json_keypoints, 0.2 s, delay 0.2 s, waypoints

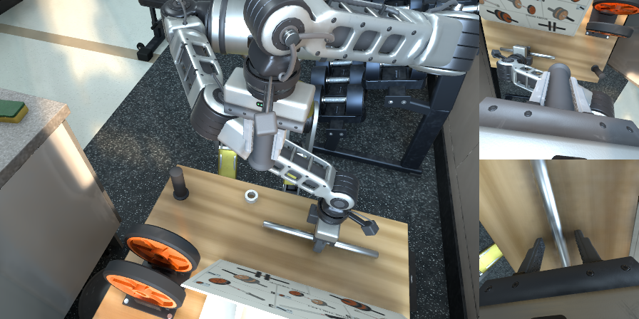R 395 160 20, 0 0 -100, 98 -19 0, 53. L 435 -3 381, 0 0 -100, -24 -97 0, 32. Base. Camera 773 -6 763, -63 -6 -78, -11 99 1
{"right": {"points": [395.5, 160.1, 140.4, 359.6, 166.6, 20.5, 430.9, 152.8, 20.3]}, "left": {"points": [435.7, -2.8, 500.6, 429.2, -28.4, 380.7, 441.7, 22.1, 380.5]}, "base": [0.0, 0.0, 0.000]}

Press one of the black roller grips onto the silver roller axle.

{"right": {"points": [395.0, 159.1, 133.2, 359.9, 165.6, 13.1, 431.3, 152.6, 13.4]}, "left": {"points": [435.5, -2.3, 501.3, 430.3, -23.2, 381.4, 440.4, 17.7, 381.2]}}
